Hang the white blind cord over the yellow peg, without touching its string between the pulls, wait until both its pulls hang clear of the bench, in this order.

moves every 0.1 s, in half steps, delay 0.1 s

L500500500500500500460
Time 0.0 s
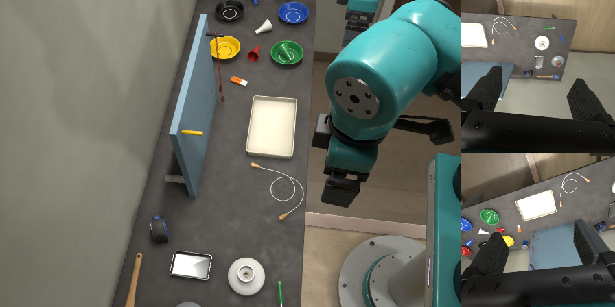C559 R560649416501600500474500404094 L534624319500600501473501404094

L499508504500504500460
L497522508500510500460
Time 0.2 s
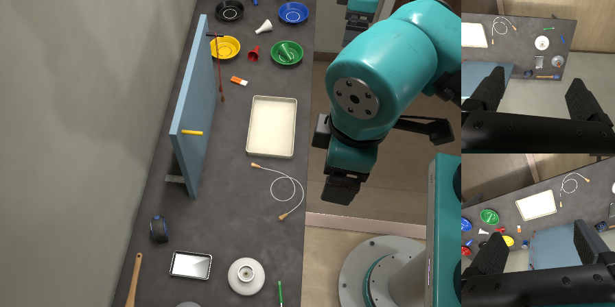C559 R560649416501600500474500404094 L534624320500600501473501404083

L494548517500522500460
L492574527500532500468
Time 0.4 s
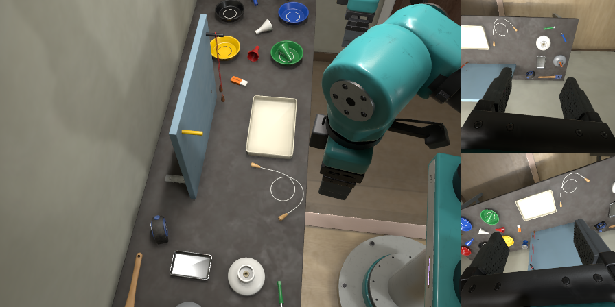C559 R560649416501600500474500404094 L534627321500600501468501405065

L491592534500540500500
L491598534500544500500
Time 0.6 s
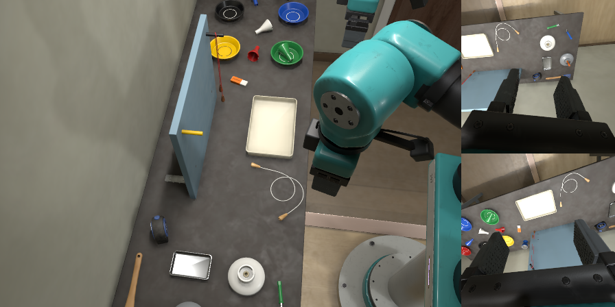C559 R560649416501600500474500404094 L533636324500600501455501411047

L490600532500546500500
L490600532500546500500
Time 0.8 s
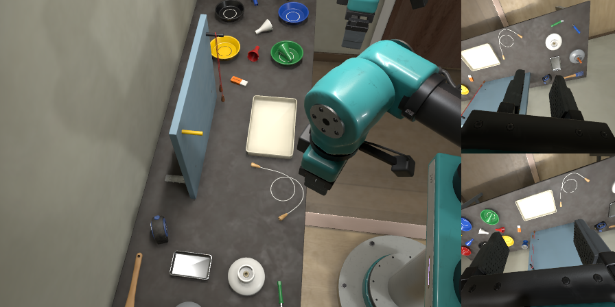C559 R560649416501600500474500404094 L532647328500600500441500420038

L491602534501548499500
L491602534501548499500
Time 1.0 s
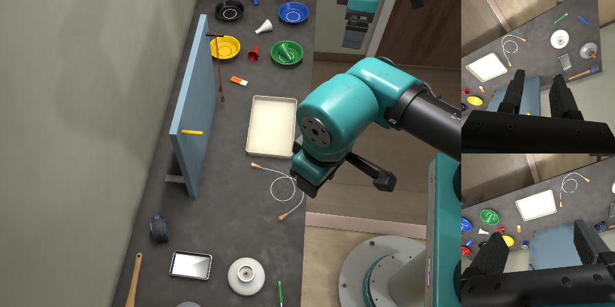C559 R560649416501600500474500404094 L531658332500600500427500432038

L491600531500546500500
L491604528500546500500
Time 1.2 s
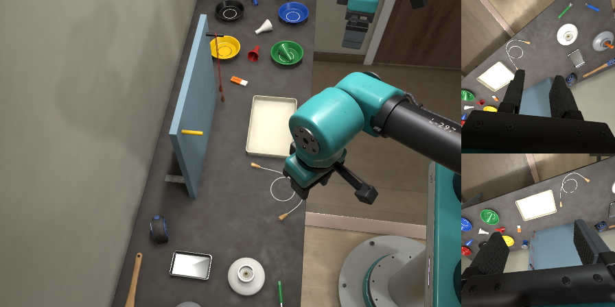C559 R560649416501600500474500404094 L530669335501600501416501446038

L491602528500548500500
L491602528501550501500
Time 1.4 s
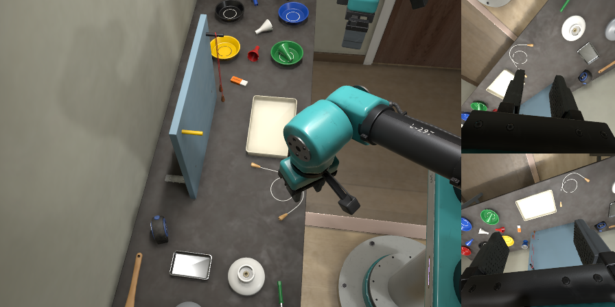C559 R560649416501600500474500404094 L529681338501600500408501462038

L492602527501548501500
L492604527500548500500
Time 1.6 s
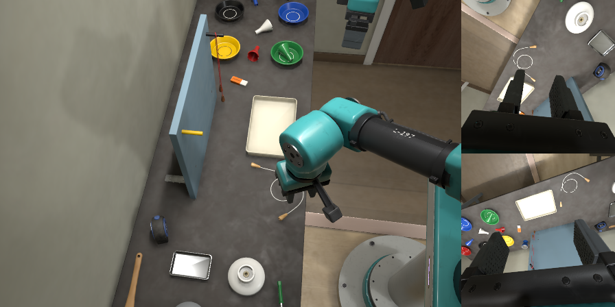C559 R560649416501600500474500404094 L528692341500600500402501479038

L492604527500550500500
L494604525500550500500
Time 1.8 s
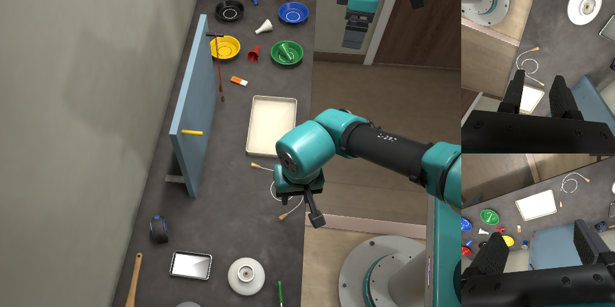C559 R560649416501600500474500404094 L527703344501600500400501497038

L493604524500550500500
L494604523501550501500
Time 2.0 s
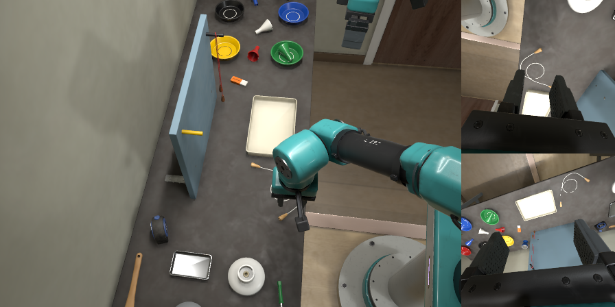C559 R560649416501600500474500404094 L526715347501600500401501517038

L493606521501550501500
L494604520500550500500
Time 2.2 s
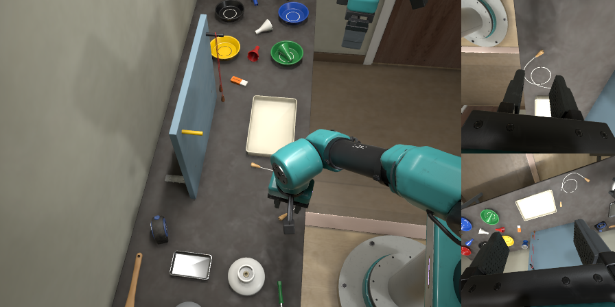C559 R560649416501600500474500404094 L525726350500600500406500535038

L494604520501552499500
L495600518503550500500
